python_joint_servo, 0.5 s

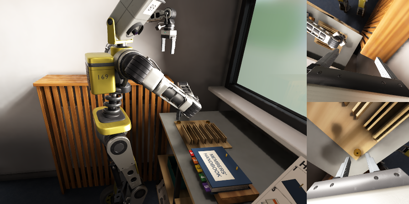R joints 52 9 -73 83 52 -94 -66, 414 7 61, 0 0 -100, -73 -68 0, 45. L joints 140 37 -108 100 -50 97 -121, 375 151 467, 0 0 -100, 0 100 0, 110. Torso joints 470. Base. Camera -180 -840 590, 39 83 -39, 91 -41 4
right.servo_j([0.903, 0.163, -1.271, 1.451, 0.901, -1.634, -1.155])
right.gripper.move(0.045)
left.servo_j([2.438, 0.649, -1.892, 1.754, -0.871, 1.690, -2.106])
left.gripper.move(0.110)
torso.move(0.470)
base.move(0.000, 0.000, 0.000)

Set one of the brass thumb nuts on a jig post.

right.servo_j([0.893, 0.162, -1.304, 1.410, 0.893, -1.578, -1.263])
